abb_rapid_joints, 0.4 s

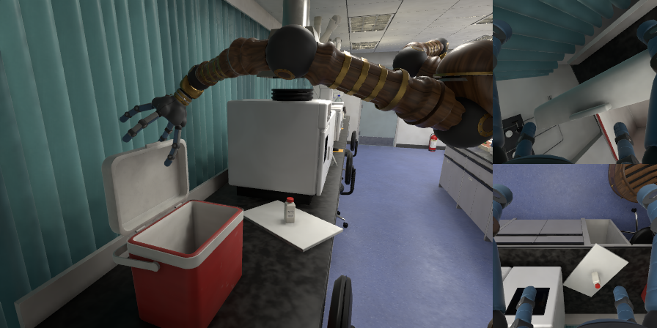R joints -42 110 71 110 64 100 16, 572 -366 630, 0 0 -100, 0 100 0, 195, tips 0 -110 179, 109 0 179, 0 109 179, -109 0 179. L joints 75 111 -106 72 -107 67 -35, 698 912 566, 21 65 -73, 81 -54 -25, 195, tips 0 109 179, 110 0 178, 0 -109 179, -110 0 179. Torso joints 482. Camera -305 993 737, 88 -40 -26, -42 -91 0
T_ROB_R: MoveAbsJ [-41.8,110.1,71.1,109.7,64.5,99.9,16.5], vmax, fine, tool0;
T_ROB_R: g_MoveTo 195.4;
T_ROB_R: Set_thumb [0.0,-109.6,178.9];
T_ROB_R: Set_index [109.4,0.0,179.0];
T_ROB_R: Set_middle [0.0,109.4,179.0];
T_ROB_R: Set_ring [-109.4,0.0,179.0];
T_ROB_L: MoveAbsJ [74.7,111.4,-105.9,72.1,-106.8,67.3,-34.5], vmax, fine, tool0;
T_ROB_L: g_MoveTo 195.4;
T_ROB_L: Set_thumb [0.0,109.4,178.9];
T_ROB_L: Set_index [110.0,0.2,178.3];
T_ROB_L: Set_middle [0.2,-109.5,178.6];
T_ROB_L: Set_ring [-109.6,0.1,178.8];
Set_torso [482.1];

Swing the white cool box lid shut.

T_ROB_R: MoveAbsJ [-41.8,110.1,71.1,109.4,64.5,100.0,16.8], vmax, fine, tool0;
T_ROB_L: MoveAbsJ [84.8,109.6,-98.8,93.0,-117.2,74.2,-23.3], vmax, fine, tool0;
T_ROB_L: Set_thumb [0.0,109.3,178.8];
T_ROB_L: Set_index [110.0,0.2,178.4];
T_ROB_L: Set_middle [0.2,-109.4,178.7];
T_ROB_L: Set_ring [-109.6,0.1,178.5];
Set_torso [480.7];
